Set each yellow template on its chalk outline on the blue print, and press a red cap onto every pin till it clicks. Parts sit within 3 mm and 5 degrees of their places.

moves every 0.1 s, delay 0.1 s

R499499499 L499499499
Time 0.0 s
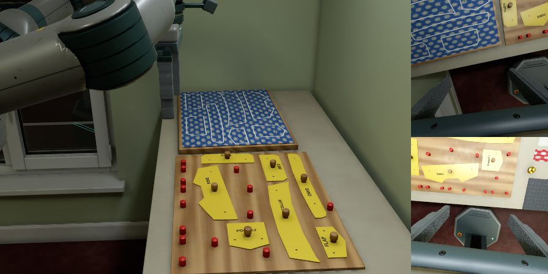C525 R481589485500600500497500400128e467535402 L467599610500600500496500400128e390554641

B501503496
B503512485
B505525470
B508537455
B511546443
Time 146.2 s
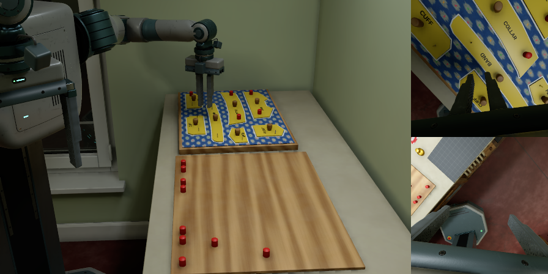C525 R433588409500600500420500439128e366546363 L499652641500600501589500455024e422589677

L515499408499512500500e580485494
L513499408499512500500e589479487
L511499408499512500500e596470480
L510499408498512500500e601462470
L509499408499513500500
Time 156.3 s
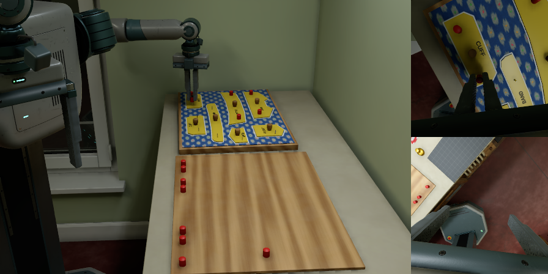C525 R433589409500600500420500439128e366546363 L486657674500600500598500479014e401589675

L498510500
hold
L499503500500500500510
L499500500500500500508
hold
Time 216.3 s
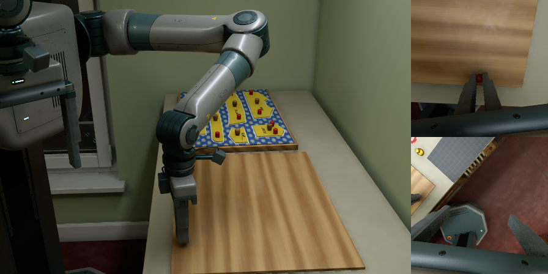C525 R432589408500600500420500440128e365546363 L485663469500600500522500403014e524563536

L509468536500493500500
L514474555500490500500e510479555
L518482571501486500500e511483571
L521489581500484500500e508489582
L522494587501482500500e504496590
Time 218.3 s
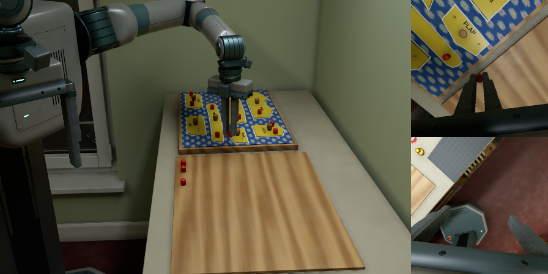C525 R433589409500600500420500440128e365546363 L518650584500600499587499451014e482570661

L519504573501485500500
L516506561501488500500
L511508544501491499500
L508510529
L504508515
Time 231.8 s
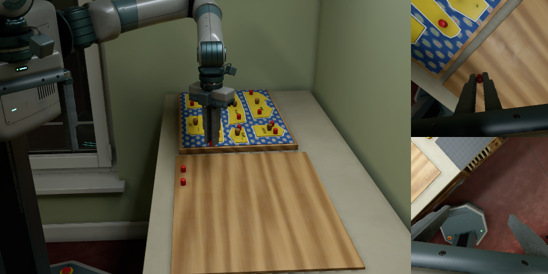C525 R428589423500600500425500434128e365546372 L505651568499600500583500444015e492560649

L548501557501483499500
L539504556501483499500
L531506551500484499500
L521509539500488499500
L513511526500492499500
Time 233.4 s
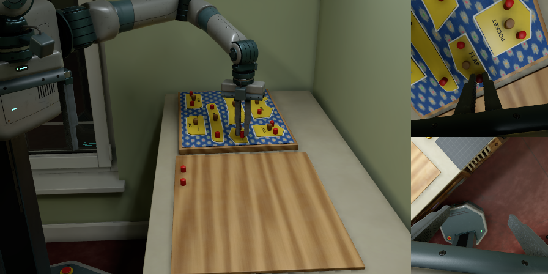C525 R428589423500600500425500434128e365546372 L528658595500600500596500471015e481564662

hold
L499502500500500500510
L499500500500500500508
hold
hold
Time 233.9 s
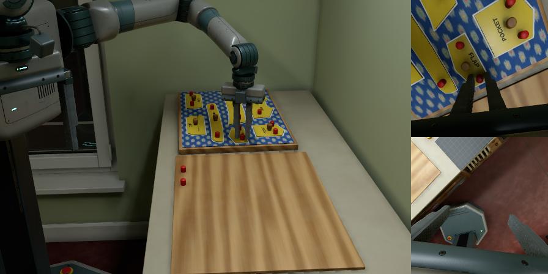C525 R428589423500600500425500434128e365546372 L528660595500600500596500471023e482565661

L499498500
L499493500
L499487500
L499487499
L499490499
hold
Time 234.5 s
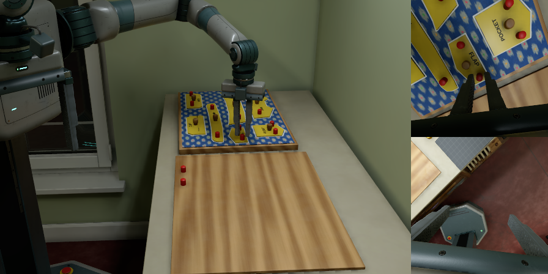C525 R428588423500600500425500434128e365546372 L528657595500600500596500471023e481565662

hold
hold
L499498500500500500478
hold
hold
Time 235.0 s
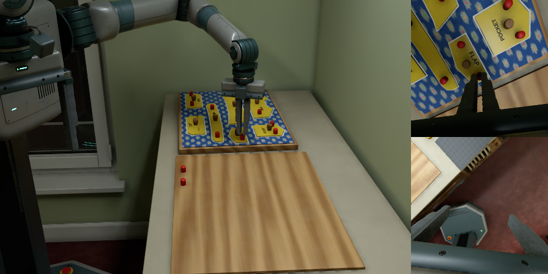C525 R428589423500600500425500434128e365546372 L528656595500600500596500471000e481564662

hold
L499500500
L499503500
L499508500
L499511500e504499496
L499513500
L499516501
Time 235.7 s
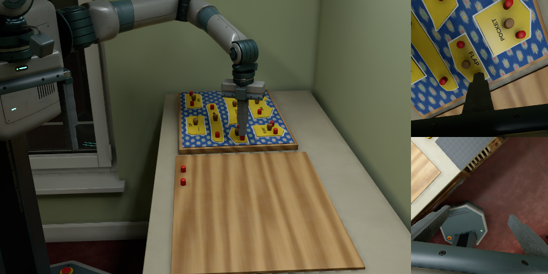C525 R428588423500600500425500434128e365546372 L528657595500600500596500471000e481564661

L499517501
hold
hold
hold
L499509501
L499501501500500501524
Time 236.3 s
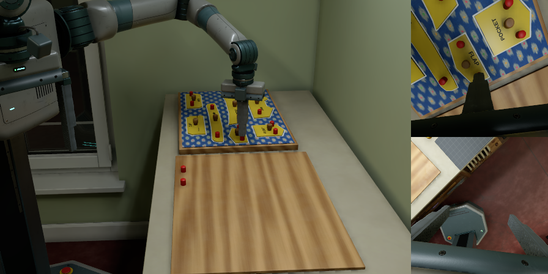C525 R428589423500600500425500434128e365546372 L528657595501600500596499471000e482564661

L497493497500501500500
L495485490499504500500
L488481477499510500500
L482481465500515500500
L476488455500520500500e520489479
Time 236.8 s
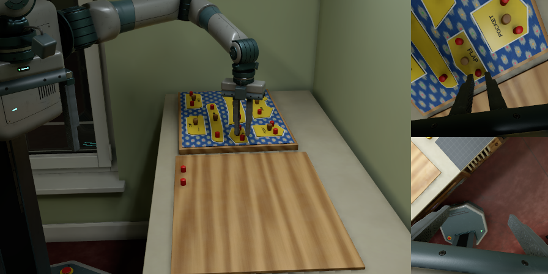C525 R429589423500600500425500434128e365546372 L527655592500600500595500467024e482563660

L473493451500523500500e524489473
L470496451500524500500e524490472
L466497452500524500500e524492471
L462498454500525500500e523493471
L459499456499525500500e522494470
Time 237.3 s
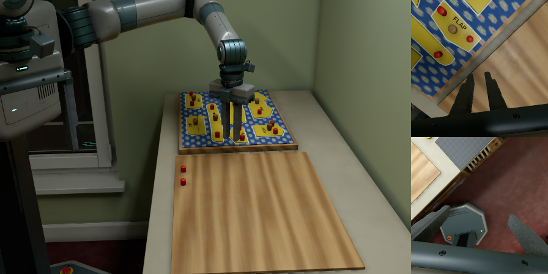C525 R428588423500600500425500434128e365546372 L517652574500600501581500441024e490560651

L456500460500525500500
L454500463500524501500
L451501467500524501500
L449503471499524501500
L449506477499524500500
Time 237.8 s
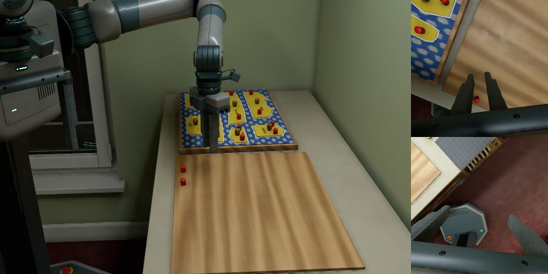C525 R428588423500600500425500434128e365546372 L500652559501600501557500418024e498558639

L452510483499522500500e515503472
L462513489500517501500e513506476
L475515493500511501500e510506482
L486512497e506506490
Le503504495
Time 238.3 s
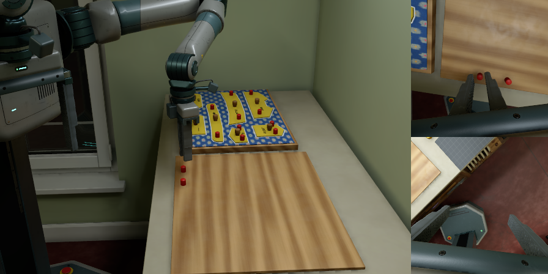C525 R428589423500600500425500434128e365546372 L483656552501600500533500406024e504559629

hold
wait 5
L500500501
hold
hold
hold
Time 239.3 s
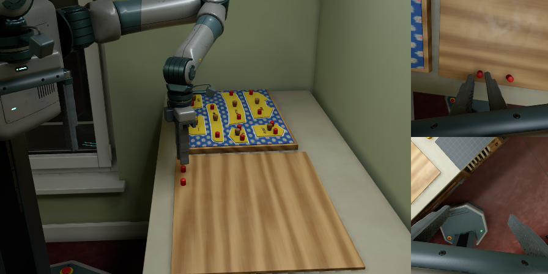C525 R428589423500600500425500434128e364546372 L482658552500600500531500405024e504560628

L499506501500501500500
L499512500
L499516500
L500516500
L499513500
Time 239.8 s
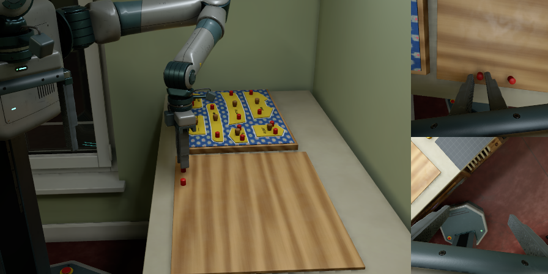C525 R428589423500600500425500434128e364546372 L482661552500600501531501405024e505562627

L500509500
hold
hold
hold
L499500501499500500476
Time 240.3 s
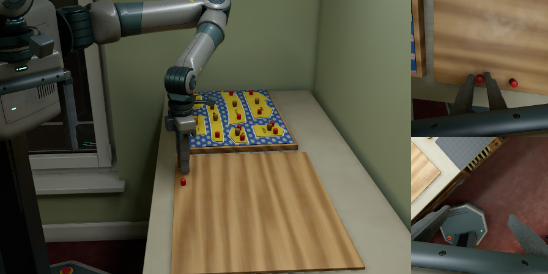C525 R428589423500600500425500434128e364546372 L482665552500600500531500405024e505565626

hold
L499499501
hold
L499498500
L499491500
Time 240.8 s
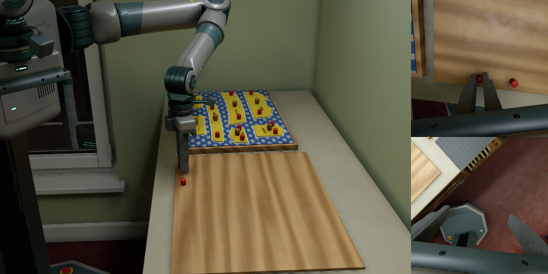C525 R428589423500600500425500434128e364546372 L482665552500600500531500405014e505565627

L500482501
L505473504500498499500
L512468509500496500500
L524469520500491500500
L535474531501487500500e476486541
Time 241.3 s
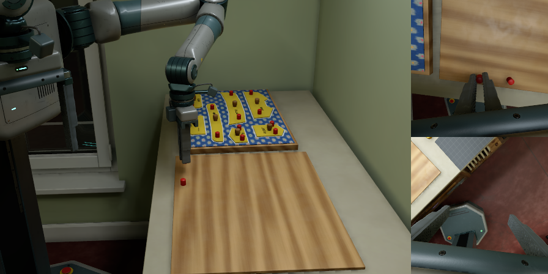C525 R428589423500600500425500434128e364546372 L484657553500600499533499406014e503561630

L542481543501482500500e469494549
L544488552500480500500e463499553
L540493559500479500500
L535497564500478499500
L528499567501478499500
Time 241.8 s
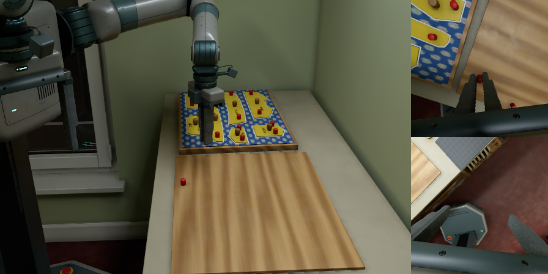C525 R428589423500600500425500434128e365546372 L500651571500600499555500416014e491559650

L521499570501478499500
L512499572501478500500
L505499573501479500500
L496500574501479500500
L490500573501479500500
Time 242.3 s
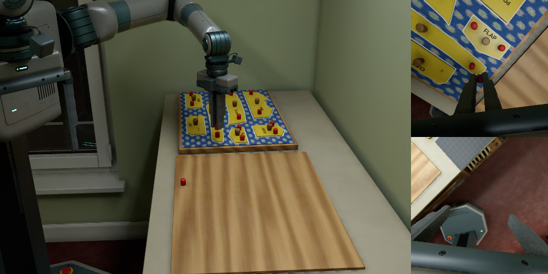C525 R428588423500600500425500434128e365546372 L508651598500600499577500436014e471566670

L483499572501478500500
L477500570501478500500e430529530
L472500568501478500500e426530527
L467502563501479500500e429530520
L466504556501481500500
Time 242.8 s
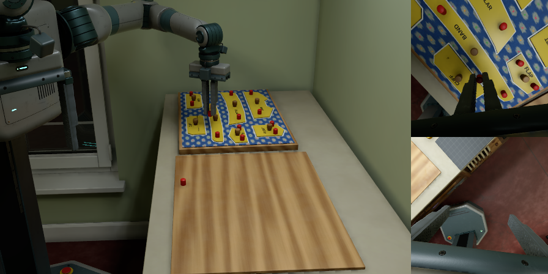C525 R428588423500600500425500434128e365546372 L501651626500600500592500461014e444576685

L468506547501484500500
L475509533501488500500
L483511521
L491508511
hold
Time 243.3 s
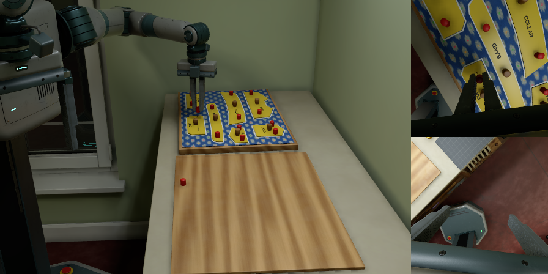C525 R428588423500600500425500434128e365546372 L492654641500600500598500478014e423584689

L498501502
hold
hold
L499503500499500500500
L498506499498500501500
L498510499e499504500
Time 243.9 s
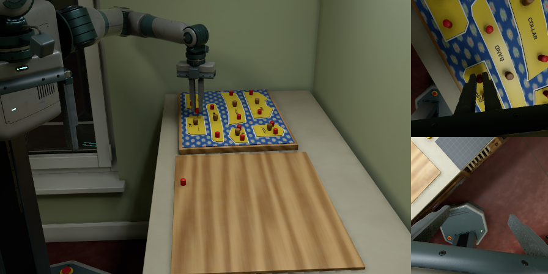C525 R428588423500600500425500434128e365546372 L491655642500600500598500479014e421584690

L499511499
L499511499
L499509500
L499506500
L499503500500500499510
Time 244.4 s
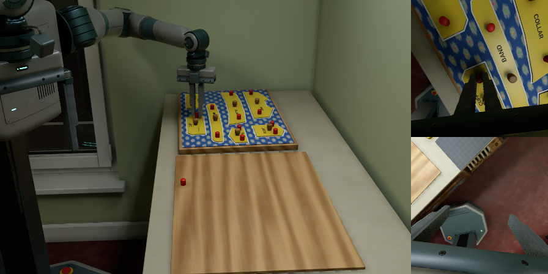C525 R428588423500600500425500434128e365546372 L491660642499600499598501479014e421585690

L499500500500500499508
L499500500
L499499500500500500500
L499498500
L499492499501500500500
L499486499
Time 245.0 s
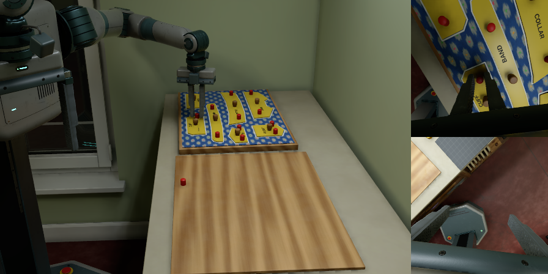C525 R428588423500600500425500434128e365546372 L491660642500600499598500479022e421585690

L499486499501500499500
L499490499
hold
L499497500
hold
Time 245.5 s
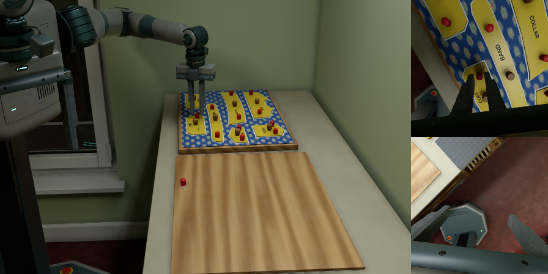C525 R428588423500600500425500434128e365546372 L491657642500600500598500479022e421584690

L499499500501500500478
L499499500
hold
L499499500500500500500
hold
L499503500
L499507500
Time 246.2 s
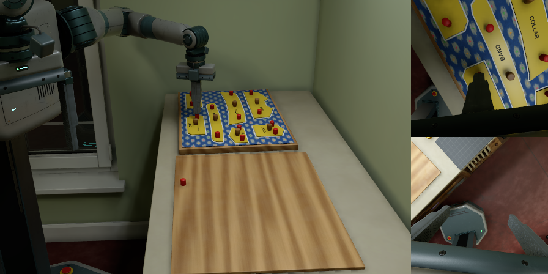C525 R428588423500600500425500434128e365546372 L491656642500600500598500479000e421584690

L499511500e502504499
L499512500e502504499
L499515500
L499517500
hold
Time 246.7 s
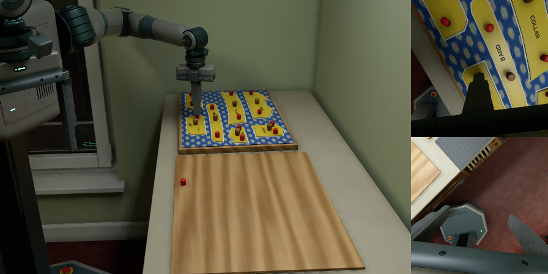C525 R428589423500600500425500434128e365546372 L491658642501600501598499479000e421584690

hold
hold
hold
L498508501
L498499500499500501524
L499491494499501501500
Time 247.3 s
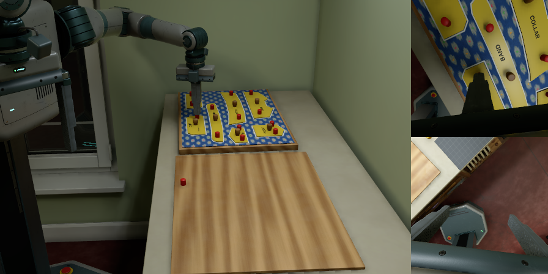C525 R428589423500600500425500434128e365546372 L491658642501600501598499478000e422584690

L500485485499503501500
L502479468499508500500e524493497
L503483451499512500500e538489495
L504489437500517500500e554483491
L504494429500519500500e566477485
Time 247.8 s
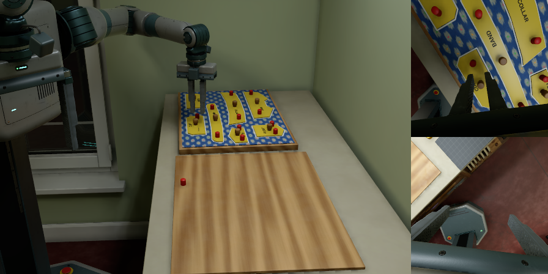C525 R428588423500600500425500434128e365546372 L492653631500600500595500470024e427583689

L503496425500521500500e573472480
L500498423499521500500
L498498422499521500500
L497499422499521500500
L495499422499522500500
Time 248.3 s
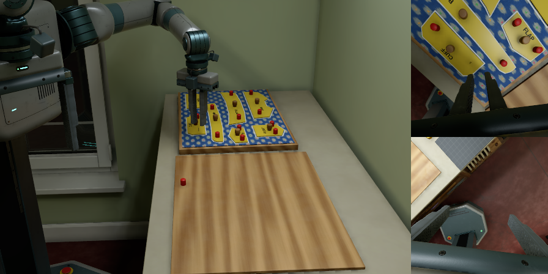C525 R428588423500600500425500434128e365546372 L493652602500600501584500445024e455572680

L494500421499522500500
L492500421499522500500
L491500421499521501500
L489500422499521501500
L488499422499521501500
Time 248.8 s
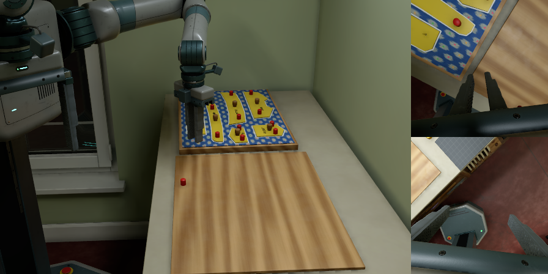C525 R428588423500600500425500434128e365546372 L490652572500600501564501424024e486562656

L486501423499522500500
L485503424499521500500e546493414
L485506430498520500500
L486510439498518500500
L489513456499513500500
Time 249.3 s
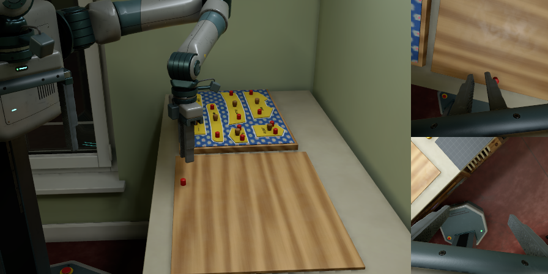C525 R428589423500600500425500434128e365546372 L485653543500600501540501409024e506558622

L492515472499509500500
L496512486
hold
hold
hold
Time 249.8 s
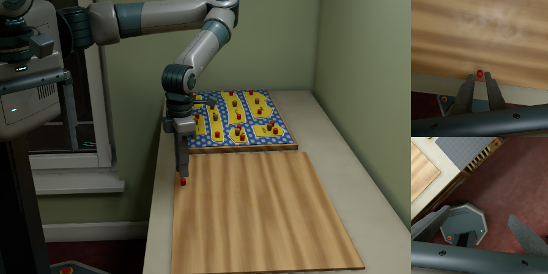C525 R428589423500600500425500434128e365546372 L482658533500600500531500405024e511561608

hold
L500506500
L501512500
L500517500
L500516501
L499513501
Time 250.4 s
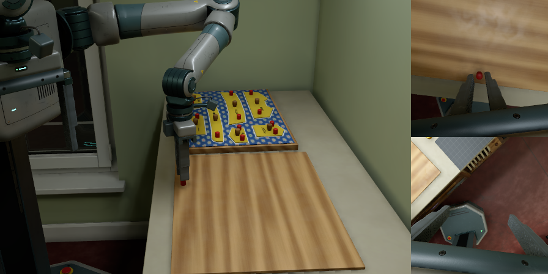C525 R428589423500600500425500434128e364546372 L483661533500600500531500405024e511563607

L500509501
hold
hold
hold
L499500500500500500476
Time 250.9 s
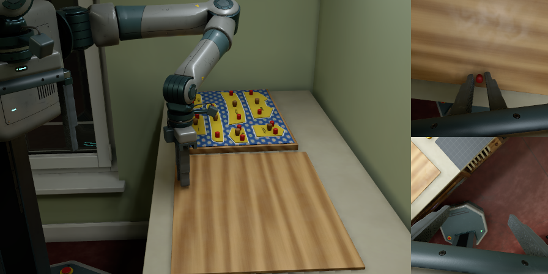C525 R428589423500600500425500434128e365546372 L483665533500600500531500405024e511566607

hold
hold
hold
L499498501
L499491501e500491500
L500482502500499500500
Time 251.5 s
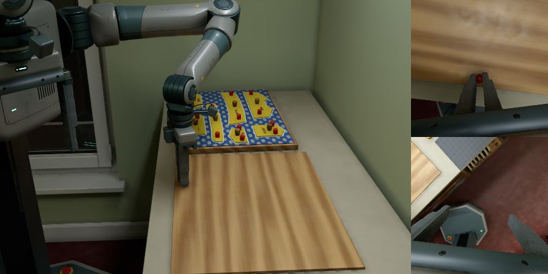C525 R428589423500600500425500434128e365546372 L483664533500600500531500405014e511566607

L501473507500497500500
L503467515500495500500
L507469530500489500500
L511474543500484500500
L513482554500480500500e474493565
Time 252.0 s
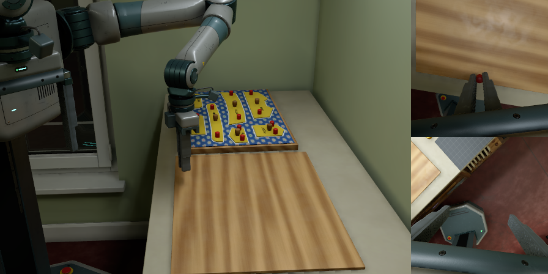C525 R428589423500600500425500434128e365546372 L484654538500600500538500407014e510560613

L513489560500478500500e468497570
L511494563501477500500
L510497563501476500500
L509498563501476500500
L508499563501476500500
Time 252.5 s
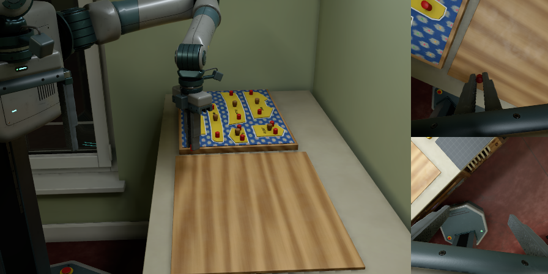C525 R428589423500600500425500434128e365546373 L490651561500600499563500423014e498559640

L506499564501476500500
L505499564501476500500e445514557
L503500565501476500500e441514554
L502500564500476499500
L500501564500476499500
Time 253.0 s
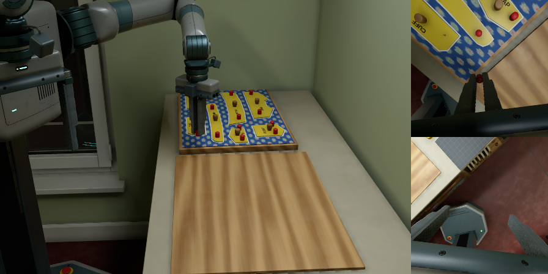C525 R428588423500600500425500434128e365546372 L493651586500600500585500447014e477565665

L498502563501476500500
L497503560501478500500
L497506553501481500500
L497509540501487500500
L497511527501492500500
